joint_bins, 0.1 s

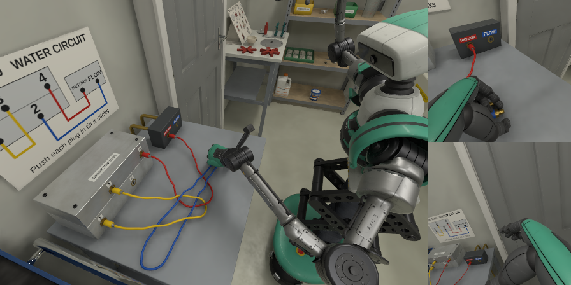R joints 96 65 -18 103 -82 84 -112, 445 -248 471, 24 82 -52, 97 -16 18, 96, tips 15 -12 123, 21 106 124, 4 106 125, -13 107 122, -28 104 102. L joints 34 66 -21 115 79 -56 35, 518 206 14, -6 -52 -85, -99 12 -1, 10, tips 16 -29 124, 15 -65 125, 7 -44 74, -10 -40 66, -22 -39 60. Torso joints 190. Base. Camera 325 718 603, 31 -66 -68, -91 -41 -1

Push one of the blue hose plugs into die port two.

128 128 128 128 128 128 128 255 128 128 128 128 128 128 128 128 128 128 128 128 128 128 128 122 134 132 133 130 131 130 30 128 128 128 128 128 128 128 128 128 128 128 128 128 128 128 128 128 128 128
